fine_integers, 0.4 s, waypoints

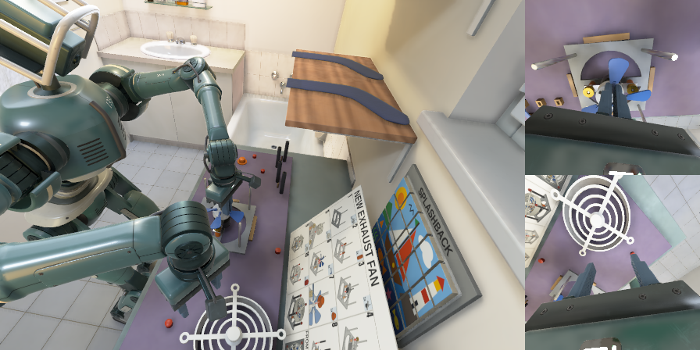R 510 -344 182, -1 0 -100, -58 -82 0, 63. L 487 -60 101, 3 2 -100, -31 -95 -3, 5. Base. Camera 622 -532 675, -6 75 -66, 99 15 7
51021,-34375,18221,29936,-9509,-104,6316,48745,-6047,10062,-30810,4831,-479,483,0,0,0

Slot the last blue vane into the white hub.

51021,-34354,18186,29935,-9506,-104,6316,48757,-6070,10034,-30808,4837,-493,1916,0,0,-1
